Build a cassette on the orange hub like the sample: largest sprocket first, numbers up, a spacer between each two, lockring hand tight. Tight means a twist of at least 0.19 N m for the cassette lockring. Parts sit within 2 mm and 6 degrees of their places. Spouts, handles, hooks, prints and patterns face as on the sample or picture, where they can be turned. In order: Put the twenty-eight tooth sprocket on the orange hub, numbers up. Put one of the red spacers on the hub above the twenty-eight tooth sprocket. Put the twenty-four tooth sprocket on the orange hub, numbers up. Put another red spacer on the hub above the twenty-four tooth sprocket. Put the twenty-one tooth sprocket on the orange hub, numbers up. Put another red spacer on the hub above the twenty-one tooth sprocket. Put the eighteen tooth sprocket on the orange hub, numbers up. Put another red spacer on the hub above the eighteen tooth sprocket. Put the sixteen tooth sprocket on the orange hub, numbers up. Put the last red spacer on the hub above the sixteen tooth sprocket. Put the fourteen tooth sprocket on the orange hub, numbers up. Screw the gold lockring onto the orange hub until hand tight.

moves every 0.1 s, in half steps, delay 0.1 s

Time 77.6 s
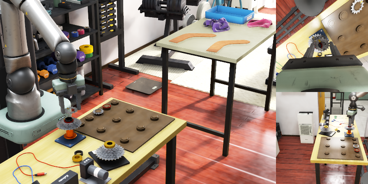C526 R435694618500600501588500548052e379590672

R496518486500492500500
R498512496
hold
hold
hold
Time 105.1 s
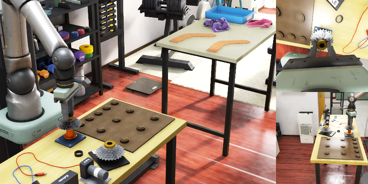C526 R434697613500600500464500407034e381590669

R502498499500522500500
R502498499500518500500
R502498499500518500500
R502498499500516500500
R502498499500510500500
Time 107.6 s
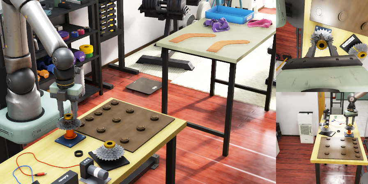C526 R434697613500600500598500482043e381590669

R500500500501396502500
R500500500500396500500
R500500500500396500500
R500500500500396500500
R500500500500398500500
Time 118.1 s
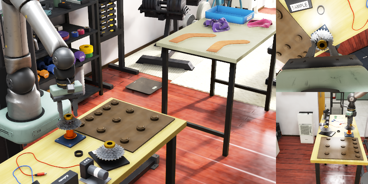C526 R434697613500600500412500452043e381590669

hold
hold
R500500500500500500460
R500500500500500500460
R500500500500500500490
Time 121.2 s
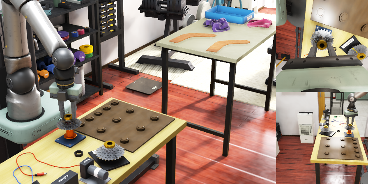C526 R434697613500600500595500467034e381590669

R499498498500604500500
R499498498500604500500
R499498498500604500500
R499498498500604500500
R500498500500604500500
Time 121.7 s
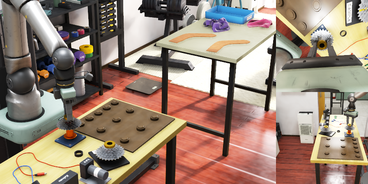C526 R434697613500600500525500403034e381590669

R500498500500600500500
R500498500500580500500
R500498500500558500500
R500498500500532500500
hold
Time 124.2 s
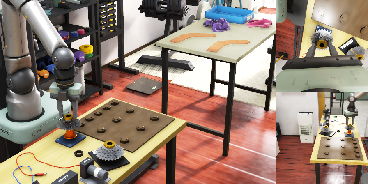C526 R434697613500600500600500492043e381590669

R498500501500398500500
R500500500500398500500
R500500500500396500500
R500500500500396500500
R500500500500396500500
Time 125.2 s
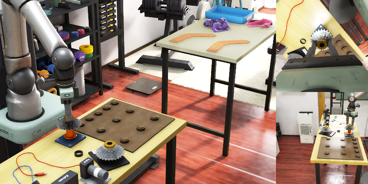C526 R434697613500600500469500595043e381590669

R500500500500396500500
R500500500500396500500
R500500500500396500500
R500500500500396500500
R500500500500396500500
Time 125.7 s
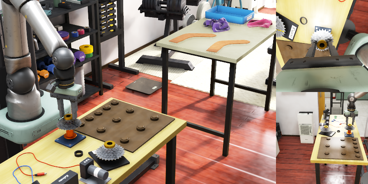C526 R434697613500600500404500527043e381590669

R500500500500400500500
R500500500500418500500
R500500500500442500500
R500502500500470500500
R500502500500490500500
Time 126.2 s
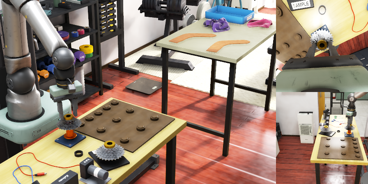C526 R434697613500600500414500448043e381590669

hold
hold
R500500500500500500460
R500500500500500500460
R500500500500500500460
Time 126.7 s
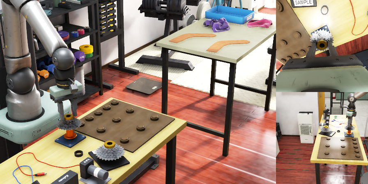C526 R434697613500600500417500444034e381590669

hold
R500500500500504500500
R500500500500522500500
R500500500500546500500
R500500500500572500500
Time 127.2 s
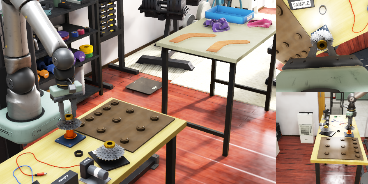C526 R434697613500600500411500455034e381590669

R500500500500592500500
R500500500500602500500
R500500500500604500500
R500500500500604500500
R500500500500604500500
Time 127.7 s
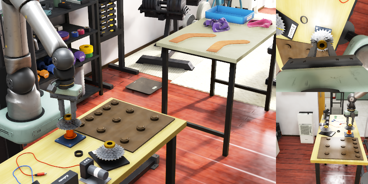C526 R433697613500600500409500541034e381590669

R500500500500604500500
R502500499500604500500
R502500499500604500500
R502500499500604500500
R502500499500602500500
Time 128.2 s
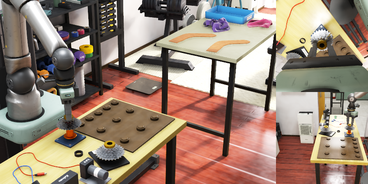C526 R433697613500600500484500599034e381590669

R502500499500604500500
R502500499500604500500
R502500499500604500500
R502500499500604500500
R502500499500604500500
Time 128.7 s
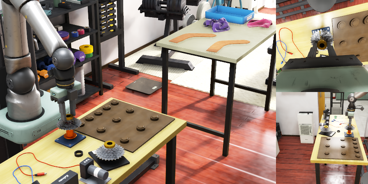C526 R433697613500600500573500568034e381590669

R502500499500604500500
R502500499500602500500
R502500499500602500500
R502498499500604500500
R502498499500604500500
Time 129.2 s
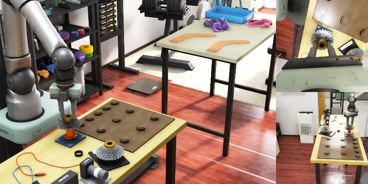C526 R433697613500600500597500477034e381590669

R500498500500604500500
R500498500500604500500
R500498500500604500500
R500498500500604500500
R500498500500602500500
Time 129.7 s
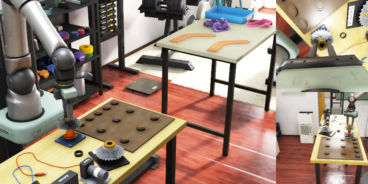C526 R434697613500600500535500406034e381590669

R500498500500604500500
R500498500500600500500
R500498500500582500500
R500498500500558500500
R500498500500532500500
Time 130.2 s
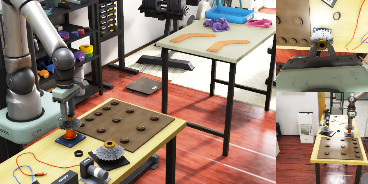C526 R434697613500600500451500413034e381590669

hold
hold
R500498500500500500510
R500498500500500500509
R500500500500496500500
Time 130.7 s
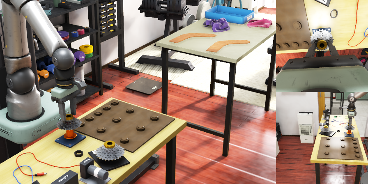C526 R434697613500600500443500418044e381590669

R500500500500478500500
R500500500500454500500
R500500500500426500500
R500500500500406500500
R500500500500396500500
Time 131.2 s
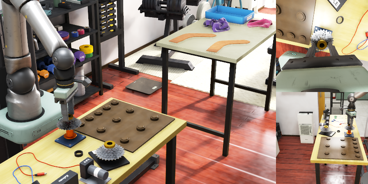C526 R434697613500600500483500401043e381590669

R500500500500394500500
R500500500500394500500
R500500500500394500500
R500500500500394500500
R500500500500400500500
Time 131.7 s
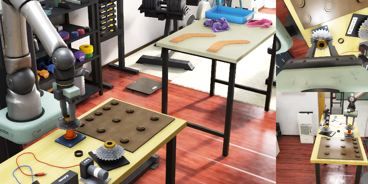C526 R434697613500600500574500433043e381590669

R500500500500424500500
R500500500500450500500
R500500500500464500500
R500500500500466500500
R500500500500466500500
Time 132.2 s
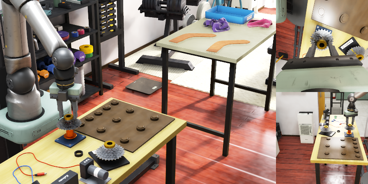C526 R434697613500600500599500485043e381590669

R500500500500460500500
R500500500500436500500
R500500500500410500500
R500500500500396500500
R500500500500394500500
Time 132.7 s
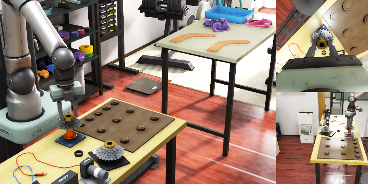C526 R434697613501600500589499545043e381590669

R500500500498394501500
R500500500498394501500
R500500500500394500500
R500500500500396500500
R500500500500396500500
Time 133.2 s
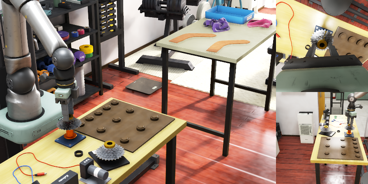C526 R434697613500600500509500600043e381590669

R500500500500394500500
R500500500500394500500
R500500500500400500500
R500500500500430500500
R500500500500464500500
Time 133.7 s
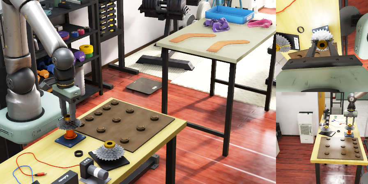C526 R434697613500600500425500566043e381590669

R500500500498480501500
R500500500498484501500
R500500500500484500500
R500500500500484500500
R500502500500490500500
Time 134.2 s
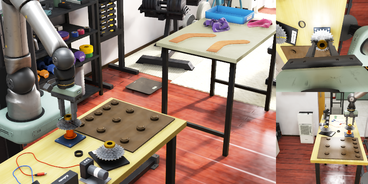C526 R434697613500600500413500550043e381590669

hold
hold
R500500500500500500460
R500500500500500500460
R500500500500500500462
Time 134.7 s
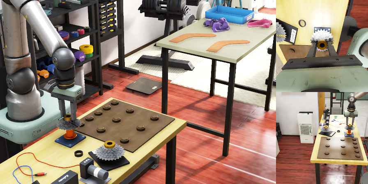C526 R433697613500600500412500547034e381590669

hold
R500500500500504500500
R500500500500522500500
R500500500500546500500
R500500500500574500500
R500500500500590500500
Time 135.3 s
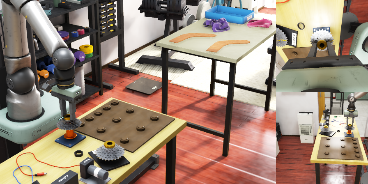C526 R433697613500600500421500562034e381590669

R500500500500574500500
R500500500500550500500
R500500500500538500500
R500500500500534500500
R500500500500534500500
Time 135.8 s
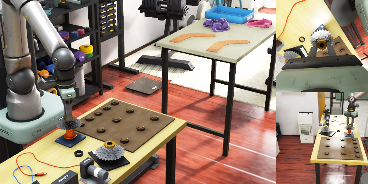C526 R433697613500600500471500596034e381590669

R500500500500534500500
R500500500500536500500
R500500500500536500500
R500500500500534500500
R500500500500534500500
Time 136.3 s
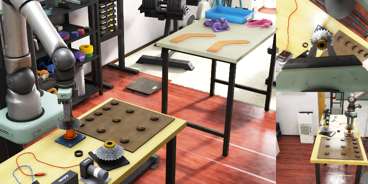C526 R433697613500600500504500600034e381590669

R500500500500534500500
R500500500500540500500
R500500500500564500500
R500500500500586500500
R500500500500570500500
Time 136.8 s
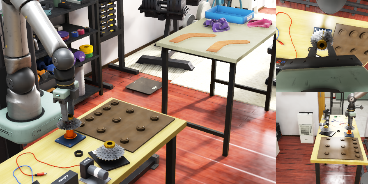C526 R433697613500600500545500590034e381590669

R500500500500540500500
R500500500500526500500
R500500500500524500500
R500500500500524500500
R500500500500526500500
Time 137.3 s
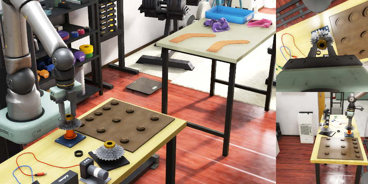C526 R433697613500600500578500562034e381590669

R500500500500544500500
R500500500500562500500
R500500500500570500500
R500500500500572500500
R500500500500572500500
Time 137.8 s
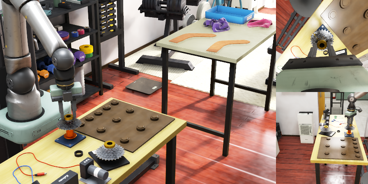C526 R433697613500600500598500521034e381590669

R500500500500572500500
R500500500500572500500
R500500500500572500500
R500500500500572500500
R500500500500568500500
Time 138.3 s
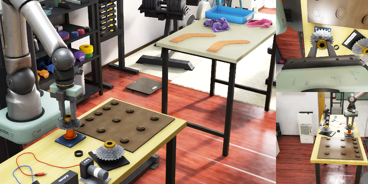C526 R433697613500600500589500454034e381590669

R500500500500552500500
R500500500500534500500
R500500500500524500500
R500500500500524500500
R500500500500524500500
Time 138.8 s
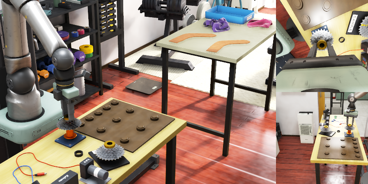C526 R433697613500600500560500420034e381590669

R500500500500524500500
R500500500500524500500
R500500500500524500500
R500500500500524500500
R500500500500522500500
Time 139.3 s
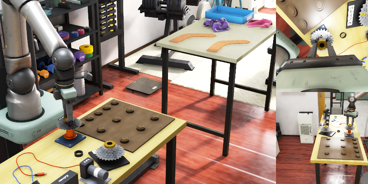C526 R433697613500600500540500409034e381590669

R500500500500522500500
R500500500500528500500
R500500500500544500500
R500498500500558500500
R500498500500550500500
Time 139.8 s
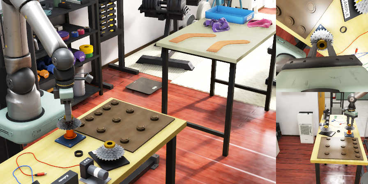C526 R433697613500600500513500401034e381590669

R502498499500534500500
R502498499500526500500
R502498499500524500500
R500498500500524500500
R500498500500526500500
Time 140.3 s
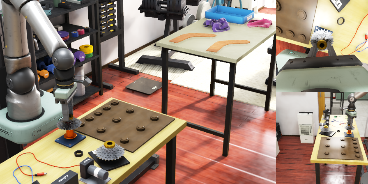C526 R433697613500600500478500402034e381590669

R502498499500544500500
R502498499500556500500
R502498499500538500500
R502498499500514500500
hold
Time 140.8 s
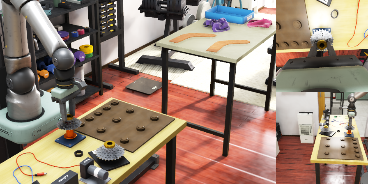C526 R433697613500600500444500417034e381590669

hold
R502498499500500500510
R502498499500500500509
R500500500
hold
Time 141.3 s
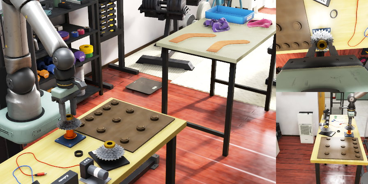C526 R434697613500600500443500418043e381590669

R498500501500488500500
R500500500500466500500
R500500500500440500500
R500500500500416500500
R500500500500402500500
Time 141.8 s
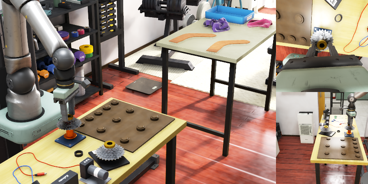C526 R434697613500600500473500404043e381590669

R500500500500396500500
R500500500500396500500
R500500500500396500500
R500500500501396502500
R500500500501398502500
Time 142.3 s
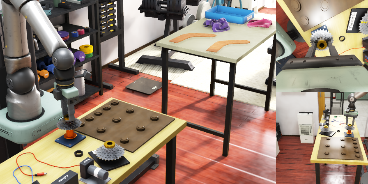C526 R434697613500600500565500424043e381590669

R500500500500398500500
R500500500500396500500
R500500500500396500500
R500500500500396500500
R500500500500396500500
